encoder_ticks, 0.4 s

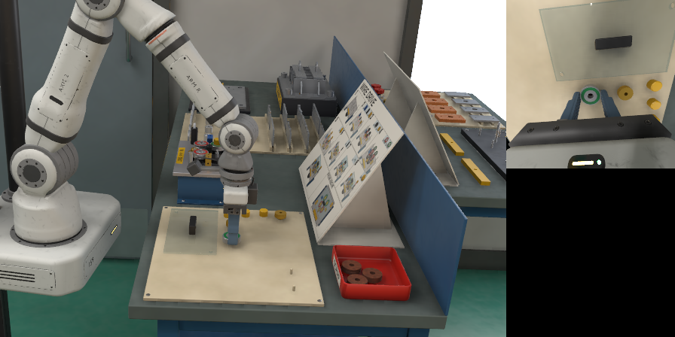R joints 3 16 123 0 41 -12, 479 -26 19, 0 0 -100, -16 99 0, 38. Torso joints 410. Base. Camera 641 -1261 685, -10 92 -38, 99 13 6
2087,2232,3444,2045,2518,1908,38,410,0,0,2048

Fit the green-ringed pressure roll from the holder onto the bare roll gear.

2050,2151,3410,2045,2632,1944,1,411,0,0,2048
